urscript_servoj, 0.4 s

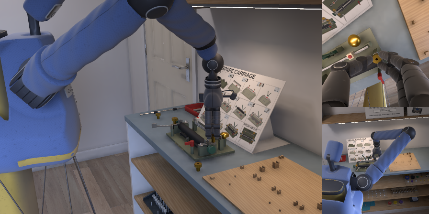R joints 131 39 -131 117 -64 21 -89, 686 -250 95, 0 1 -100, -33 -94 -1, 12, tips 0 -17 175, 15 17 177, -15 17 177. Torso joints 587. Base. Camera 323 -1454 597, 13 94 -30, 99 -15 -5
servoj([2.2806, 0.6837, -2.2946, 2.0450, -1.1200, 0.3617, -1.5528])
rq_move(235)
set_thumb([0.000, -0.017, 0.175])
set_index([0.015, 0.017, 0.177])
set_middle([-0.015, 0.017, 0.177])
set_torso([0.587])
set_base([0.000, 0.000, 0.0000])

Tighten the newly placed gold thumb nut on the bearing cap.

servoj([2.2384, 0.7096, -2.2313, 2.0355, -1.1774, 0.3489, -0.7439])
rq_move(255)
set_thumb([0.000, -0.010, 0.172])
set_index([0.015, 0.012, 0.175])
set_middle([-0.015, 0.009, 0.174])
